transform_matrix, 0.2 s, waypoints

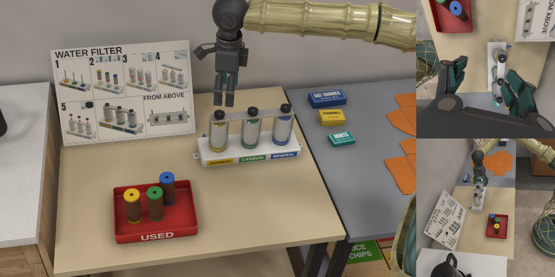R 736 -421 304, 0 0 -100, 50 -86 0, 80. Camera 135 426 1132, 44 -57 -70, -78 -63 2
matrix: 0.863 0.505 0.002 0.736 0.505 -0.863 -0.001 -0.421 0.001 0.002 -1.000 0.304; gripper: 0.080

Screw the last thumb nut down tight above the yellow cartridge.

matrix: 0.864 0.504 -0.006 0.730 0.504 -0.864 0.000 -0.415 -0.005 -0.003 -1.000 0.310
